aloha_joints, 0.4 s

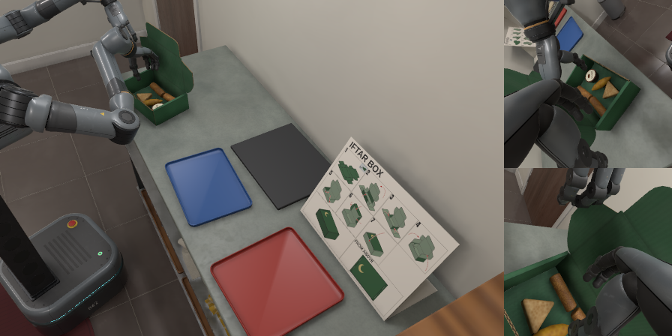R joints 49 38 -49 110 33 -84 46, 602 -44 143, 4 -10 -99, 95 32 1, 61, tips 17 8 124, 27 85 125, 6 86 125, -16 85 121. L joints 62 42 -33 85 89 -91 -63, 640 120 210, 26 8 -96, 26 95 15, 60, tips 16 -8 123, 27 -84 125, 6 -85 124, -16 -85 121. Torso joints 633. Base. Camera -158 -1345 1128, 50 47 -73, 69 -73 0
[1.081, 0.735, -0.577, 1.481, 1.554, -1.595, -1.103, 0.62, 0.016, -0.008, 0.123, 0.027, -0.084, 0.125, 0.006, -0.085, 0.124, -0.016, -0.085, 0.121, 0.860, 0.661, -0.848, 1.924, 0.577, -1.467, 0.795, 0.64, 0.017, 0.008, 0.124, 0.027, 0.085, 0.125, 0.006, 0.086, 0.125, -0.016, 0.085, 0.121, 0.633, 0.000, 0.000, 0.000]

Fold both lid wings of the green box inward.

[1.192, 0.652, -0.630, 1.351, 1.558, -1.673, -1.374, 0.63, 0.017, -0.008, 0.123, 0.027, -0.085, 0.125, 0.006, -0.085, 0.124, -0.016, -0.086, 0.121, 0.866, 0.766, -0.795, 1.937, 0.761, -1.344, 0.455, 0.63, 0.017, 0.008, 0.124, 0.027, 0.085, 0.125, 0.006, 0.086, 0.125, -0.016, 0.085, 0.121, 0.633, 0.000, 0.000, 0.000]
